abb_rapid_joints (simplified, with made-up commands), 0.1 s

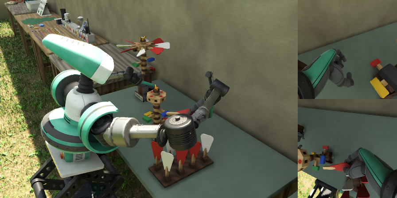R joints 130 59 -111 89 -50 80 -133, 511 -202 978, -58 57 -58, 73 5 -68, 0, tips 15 38 124, 23 52 126, 6 52 125, -10 43 56, -22 42 51. L joints 54 64 -38 121 62 -63 56, 536 169 874, 0 -42 -91, -100 0 0, 25, tips 16 -19 107, 16 -75 108, 6 -44 74, -10 -41 66, -21 -40 59. Torso joints 160. Base. Camera -198 -976 1629, 46 75 -48, 84 -54 -3
T_ROB_R: MoveAbsJ [129.9,58.7,-110.8,88.6,-50.3,80.5,-133.2], v10, fine, tool0;
T_ROB_R: g_MoveTo 0.0;
T_ROB_R: Set_thumb [15.0,37.8,123.9];
T_ROB_R: Set_index [23.1,52.2,125.6];
T_ROB_R: Set_middle [5.8,52.3,124.7];
T_ROB_R: Set_ring [-9.7,43.2,55.7];
T_ROB_R: Set_little [-22.0,41.7,50.9];
T_ROB_L: MoveAbsJ [53.8,63.6,-38.1,121.0,62.4,-62.8,55.6], v10, fine, tool0;
T_ROB_L: g_MoveTo 25.1;
T_ROB_L: Set_thumb [16.2,-19.2,106.7];
T_ROB_L: Set_index [16.3,-74.8,108.0];
T_ROB_L: Set_middle [6.0,-43.7,74.0];
T_ROB_L: Set_ring [-9.8,-40.7,65.9];
T_ROB_L: Set_little [-21.1,-39.5,59.2];
Set_torso [159.5];
Set_base [0.0,0.0,0.0];

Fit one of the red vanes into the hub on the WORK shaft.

T_ROB_R: MoveAbsJ [129.1,59.0,-112.6,87.4,-41.7,80.4,-124.6], v80, fine, tool0;
T_ROB_R: Set_thumb [17.0,49.7,119.8];
T_ROB_R: Set_index [21.7,46.2,123.0];
T_ROB_R: Set_middle [5.5,47.1,122.1];
T_ROB_R: Set_ring [-9.8,43.5,55.6];
T_ROB_R: Set_little [-21.4,41.0,51.7];
T_ROB_L: MoveAbsJ [53.9,63.7,-38.0,121.1,62.6,-62.8,55.6], v10, fine, tool0;
T_ROB_L: g_MoveTo 24.9;
T_ROB_L: Set_thumb [16.3,-19.2,106.7];
T_ROB_L: Set_index [15.9,-74.3,108.1];
T_ROB_L: Set_middle [6.0,-43.7,74.1];
T_ROB_L: Set_little [-20.8,-39.6,59.3];
Set_base [-0.2,0.0,0.0];
